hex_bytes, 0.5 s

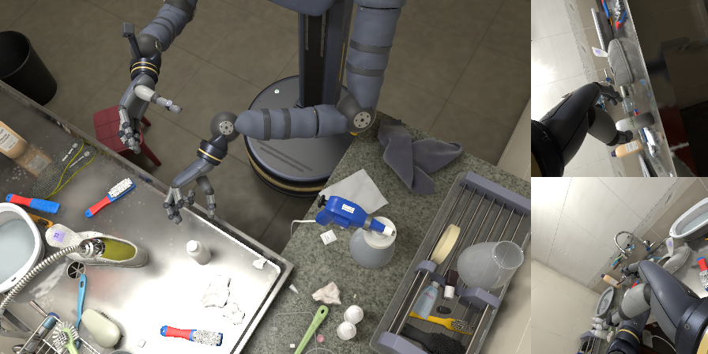R -297 744 448, 66 -1 -76, -75 3 -66, 96, tips 15 -12 123, 21 106 124, 4 106 125, -13 107 122, -28 104 102. L -247 928 310, 10 48 -87, 99 3 13, 62, tips 15 -8 124, 24 -85 125, 7 -86 125, -10 -40 66, -21 -39 59. Camera 1029, -8 91 40, 100 8 0

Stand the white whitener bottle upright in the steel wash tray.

8008008018008008000008008008008008008008008008008008008008008008007AC7FE66C8008008005B1800800800800800800800800800800800800800800800
